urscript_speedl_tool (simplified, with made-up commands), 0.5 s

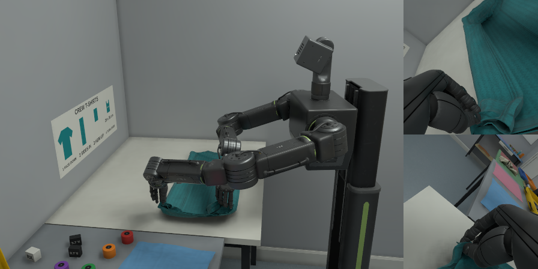R 81 713 1231, -1 100 -3, -22 -3 -97, 0, tips 12 41 101, 19 49 106, 3 45 104, -11 41 102, -23 42 92. L -158 713 1264, -1 100 3, 7 3 -100, 0, tips 12 -36 104, 17 -45 105, 4 -45 106, -11 -39 102, -23 -40 92. Base. Camera 775, -1 34 94, 100 3 0

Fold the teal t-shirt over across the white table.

right: speedl(in_tool([0.000, -0.063, -0.060, 0.00, 0.00, 0.02]), a=5)
right: rq_move(255)
right: set_thumb([0.000, 0.000, 0.000])
right: set_index([0.000, 0.000, 0.000])
right: set_middle([0.000, 0.000, 0.000])
right: set_ring([0.000, 0.000, 0.000])
right: set_little([0.000, 0.000, 0.000])
left: speedl(in_tool([0.012, -0.064, -0.057, 0.10, 0.01, -0.04]), a=5)
left: rq_move(255)
left: set_thumb([0.000, 0.000, 0.000])
left: set_index([0.000, 0.000, 0.000])
left: set_middle([0.000, 0.000, 0.000])
left: set_ring([0.000, 0.000, 0.000])
left: set_little([0.000, 0.000, 0.000])
set_base([0.000, 0.000, 0.000])
